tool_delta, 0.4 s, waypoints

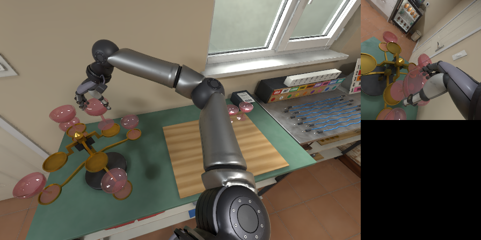R -297 328 379, -2 100 -1, -100 -2 0, 73, tips 13 -5 105, 18 81 106, 3 81 105, -10 78 102. Base. Head -50 46. Camera 696, 0 72 69, 100 0 0

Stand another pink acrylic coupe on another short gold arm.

R501498500500500500485t499512502i499494501m500495500r500495501 E501500
